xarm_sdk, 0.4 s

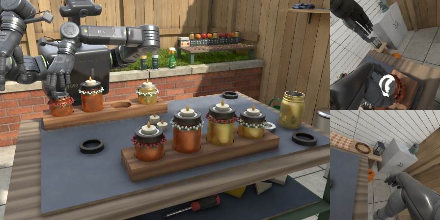R 480 -337 1077, 1 0 -100, 69 -73 1, 87, tips 15 -4 125, 21 97 126, 4 98 125, -12 99 122, -27 94 108. L 362 -181 981, 1 -1 -100, -72 69 -2, 59, tips 15 -10 124, 24 -84 126, 6 -84 125, -10 -41 61, -22 -40 55. Base. Camera 1361 -455 1290, -75 56 -36, 60 80 0
right.set_servo_cartesian([479.9, -337.2, 1076.8, 179.3, -0.4, 43.3])
right.set_gripper_position(766)
right.move_thumb(14.9, -3.9, 124.8)
right.move_index(21.3, 97.1, 125.8)
right.move_middle(3.7, 98.1, 125.4)
right.move_ring(-12.2, 98.5, 121.9)
right.move_little(-27.4, 93.5, 107.6)
left.set_servo_cartesian([362.2, -181.0, 981.1, -179.1, -0.2, -133.8])
left.set_gripper_position(523)
left.move_thumb(15.3, -9.8, 124.4)
left.move_index(23.8, -83.8, 125.6)
left.move_middle(6.3, -83.9, 125.5)
left.move_ring(-10.0, -40.9, 61.0)
left.move_little(-21.7, -40.4, 55.3)
base.move(0.0, 0.0, 0.0)

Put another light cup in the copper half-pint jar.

right.set_servo_cartesian([480.1, -337.0, 1076.9, 179.2, -0.3, 43.3])
right.set_gripper_position(463)
right.move_thumb(14.9, 13.8, 124.8)
right.move_index(21.3, 78.9, 125.7)
right.move_middle(3.7, 81.5, 125.5)
right.move_ring(-12.1, 80.3, 121.8)
right.move_little(-27.3, 85.3, 109.5)
left.set_servo_cartesian([362.2, -180.7, 979.1, -179.2, -0.1, -133.8])
left.set_gripper_position(582)
left.move_thumb(15.2, -6.1, 124.4)
left.move_index(23.8, -87.3, 125.9)
left.move_middle(6.3, -87.8, 125.7)
left.move_ring(-10.0, -40.6, 61.3)
left.move_little(-21.2, -39.9, 55.7)
base.move(0.1, 0.2, 0.0)
